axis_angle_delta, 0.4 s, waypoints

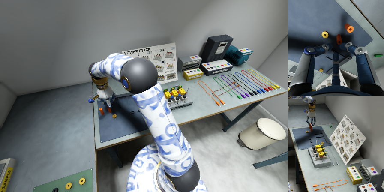R 501 258 97, -1 0 -100, 98 21 -1, 24, tips 0 -20 147, 18 10 147, -18 10 147. Base. Camera 16 136 690, 64 -13 -76, -20 -98 0

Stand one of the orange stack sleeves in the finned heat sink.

position: 0.1 1.2 -1.7; rotation: 0.84 -0.54 0.07 0.5; gripper: 2.4; thumb: 0.0 -0.1 0.0; index: 0.0 0.0 0.0; middle: 0.0 0.0 0.0
base: 0.0 0.0 0.0
